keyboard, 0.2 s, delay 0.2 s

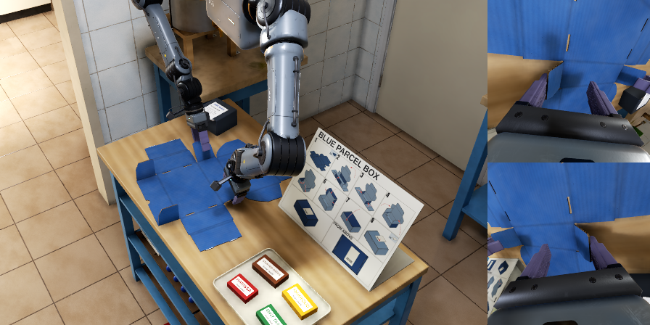R -153 1217 1507, 19 91 -38, -39 42 82, 73. L -41 1217 1276, -19 90 39, -39 -43 81, 75. Base. Camera 1282, 0 65 76, 100 0 0

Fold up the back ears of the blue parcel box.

R> d9 f1 s19 i1 x34 L> a9 f2 w20 k1 x35
